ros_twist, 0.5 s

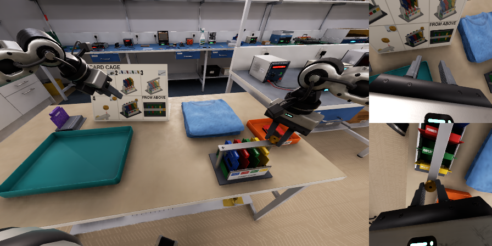R 467 -188 142, 0 1 -100, 65 76 0, 27. L 462 398 225, 59 -5 -81, -8 -100 0, 44. Base. Head 16 40. Camera 122 23 443, 74 20 -64, 27 -96 0

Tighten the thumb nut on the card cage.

right_twist: {linear: {x: 0.001, y: 0.001, z: 0.000}, angular: {x: 0.00, y: 0.02, z: -2.05}}
right_gripper: {position: 0.000}
left_twist: {linear: {x: 0.000, y: 0.000, z: 0.000}, angular: {x: 0.00, y: 0.00, z: 0.00}}
left_gripper: {position: 0.044}
cmd_vel: {linear: {x: 0.000, y: 0.000}, angular: {z: 0.000}}
head: {pan: 0.00, tilt: 0.00}
